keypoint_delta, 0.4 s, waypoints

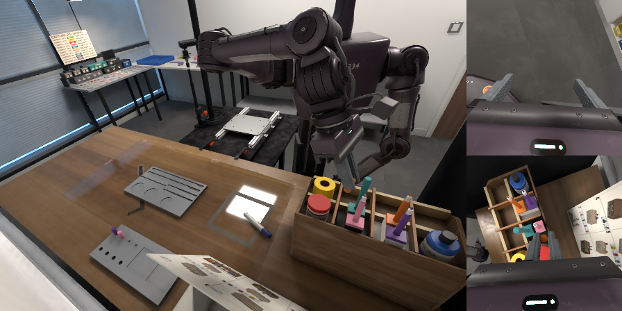R 206 319 315, 32 91 -27, -69 3 -72, 13. L 622 962 833, 68 72 14, 54 -36 -77, 110. Base. Camera 1576, -6 60 80, 100 10 0

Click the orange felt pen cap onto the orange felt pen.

R576493502511494499536492513 L500500500 B500500500
